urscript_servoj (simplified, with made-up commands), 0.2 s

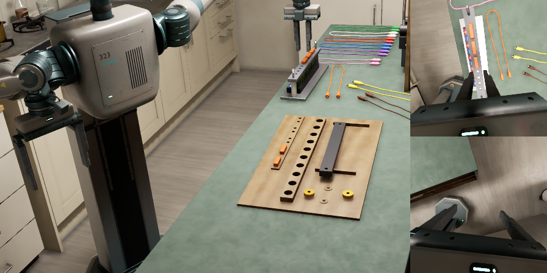R joints 125 70 -107 121 108 -97 51, 456 -392 268, 0 0 -100, 0 -100 0, 128. L joints 82 126 -83 102 -85 90 -87, 143 773 161, 0 0 -100, 89 46 0, 29. Torso joints 706. Base. Camera 1668 -799 960, -73 50 -47, 61 78 -11
right: servoj([2.1747, 1.2189, -1.8685, 2.1152, 1.8861, -1.6994, 0.8865])
right: rq_move(0)
left: servoj([1.4386, 2.1996, -1.4415, 1.7746, -1.4895, 1.5718, -1.5155])
left: rq_move(198)
set_torso([0.706])
set_base([0.000, 0.000, 0.0000])

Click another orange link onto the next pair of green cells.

left: servoj([1.4268, 2.1646, -1.3988, 1.9380, -1.4758, 1.5875, -1.3063])
set_base([0.000, 0.000, -0.0004])
